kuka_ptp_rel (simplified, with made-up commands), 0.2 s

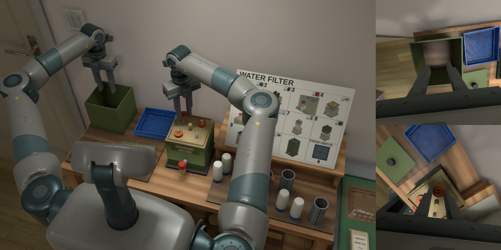R joints 98 -1 -91 69 -82 92 -159, 647 102 205, 0 -1 -100, 75 -66 1, 32. L joints 99 51 -95 71 -85 94 -156, 697 468 198, 0 0 -100, 6 -100 0, 46. Torso joints 747. Base. Camera -257 -295 1175, 64 27 -72, 35 -94 -4

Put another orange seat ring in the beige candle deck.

R: PTP_REL {A1 -0.27, A2 0.24, A3 0.02, A4 0.27, A5 -0.10, A6 -0.37, A7 0.03}
R: GRIP(28.2)
